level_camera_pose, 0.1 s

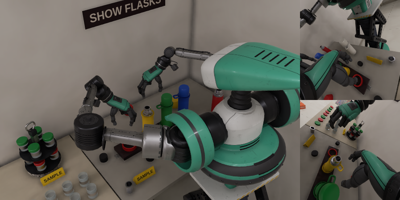R -21 844 1200, 0 100 0, -94 0 -35, 77, tips 15 1 124, 24 92 126, 6 93 125, -10 40 66, -22 39 59. L -151 859 988, 0 100 -4, -100 0 -1, 57, tips 15 -11 125, 24 -82 126, 6 -83 125, -10 -40 66, -21 -39 59. Base. Camera 1116, -2 60 80, 100 3 0
R495711550500600500406500465077t500500500i500500500m500500500r500500500l500500500 L462715497500600496400500499057t500500500i500500500m500500500r500500500l500500500 B500500500

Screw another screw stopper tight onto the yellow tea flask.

R494711550500600500406500465077t500501500l501500499 B509501550
